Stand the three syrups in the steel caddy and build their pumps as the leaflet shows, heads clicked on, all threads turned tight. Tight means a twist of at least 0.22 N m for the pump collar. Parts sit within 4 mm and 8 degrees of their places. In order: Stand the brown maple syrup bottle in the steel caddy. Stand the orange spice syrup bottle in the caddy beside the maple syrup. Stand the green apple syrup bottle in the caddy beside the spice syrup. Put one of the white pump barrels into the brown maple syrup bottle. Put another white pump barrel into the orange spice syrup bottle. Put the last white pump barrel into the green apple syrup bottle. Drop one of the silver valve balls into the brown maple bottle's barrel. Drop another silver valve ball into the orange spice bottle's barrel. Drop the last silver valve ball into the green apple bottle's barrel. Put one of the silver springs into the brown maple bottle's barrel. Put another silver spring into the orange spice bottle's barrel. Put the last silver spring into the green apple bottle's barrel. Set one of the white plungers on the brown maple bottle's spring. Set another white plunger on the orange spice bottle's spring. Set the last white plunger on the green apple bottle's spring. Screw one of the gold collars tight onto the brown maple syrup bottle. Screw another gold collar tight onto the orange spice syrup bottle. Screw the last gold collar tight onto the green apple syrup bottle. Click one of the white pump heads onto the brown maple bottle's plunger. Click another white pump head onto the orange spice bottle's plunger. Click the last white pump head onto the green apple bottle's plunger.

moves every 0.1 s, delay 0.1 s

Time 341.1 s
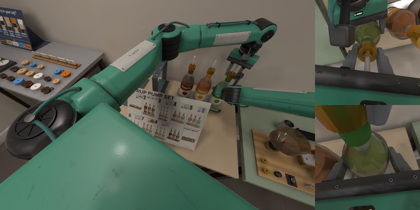C555 R600630372527563573594500466082e626545264 L598604370499600500443499582037e507550352 E535554

L498500499499514499500
hold
hold
R499499500501498500510 L499500499500501500511
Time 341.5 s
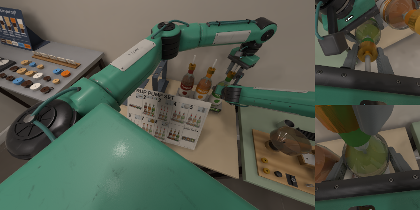C555 R600630372527563573594500466082e626545265 L598603370500600500453500588037e507550352 E535554

R499499500500498500508
hold
hold
R499499498 L499497499
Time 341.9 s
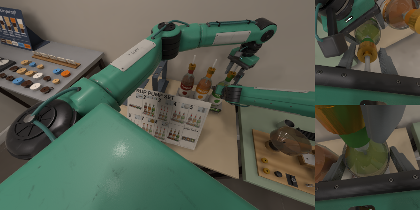C555 R600630372525563573595500468090e627544264 L598604370500600500453500589048e507550352 E535554

R497499494 L499492499
R495499488 L499484499
R493498479 L498471499
R491498472 L497459499500499500500
